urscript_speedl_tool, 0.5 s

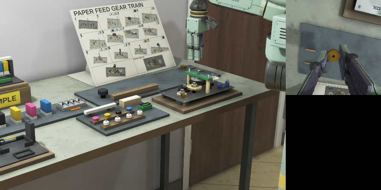R 211 473 1770, 0 100 1, -62 0 -78, 23. Base. Camera 570, 0 34 94, 100 -1 0

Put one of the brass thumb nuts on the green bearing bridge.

speedl(in_tool([0.143, 0.167, -0.036, 0.01, 0.00, -0.45]), a=5)
rq_move(254)
set_base([0.000, 0.000, 0.000])
